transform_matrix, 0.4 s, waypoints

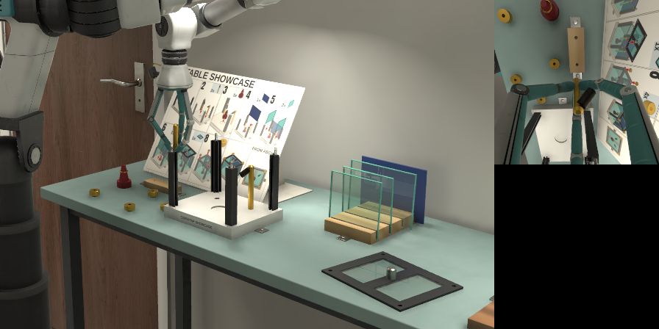R 415 -193 117, 0 0 -100, 55 -83 0, 6, tips 0 -9 198, 9 5 199, -8 5 198. Base. Camera -1341 -937 637, 91 29 -28, 31 -95 1
matrix: 0.833 0.553 -0.003 0.415 0.553 -0.833 0.003 -0.193 -0.001 -0.004 -1.000 0.117; gripper: 0.006; thumb: 0.000 -0.009 0.198; index: 0.009 0.005 0.199; middle: -0.008 0.005 0.198
base: 0.000 0.000 0.000

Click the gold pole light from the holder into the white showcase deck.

matrix: 0.952 -0.305 -0.016 0.394 -0.305 -0.952 0.005 -0.233 -0.016 0.000 -1.000 0.153; thumb: 0.000 0.004 0.193; index: -0.011 -0.006 0.190; middle: 0.011 -0.006 0.190
